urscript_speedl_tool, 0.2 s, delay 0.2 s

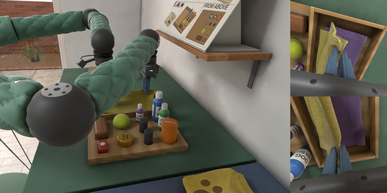R 19 354 788, 0 100 0, -26 0 97, 7. L -149 353 744, 0 100 0, -26 0 97, 7. Base. Camera 460, 2 44 90, 100 -4 0

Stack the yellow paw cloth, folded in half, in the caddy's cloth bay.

speedl(in_tool([0.001, 0.055, 0.062, 0.00, 0.00, 0.00]), a=5) # right
rq_move(241) # right
speedl(in_tool([0.000, 0.056, 0.062, 0.00, 0.00, 0.00]), a=5) # left
rq_move(242) # left
set_base([0.000, 0.000, 0.00])
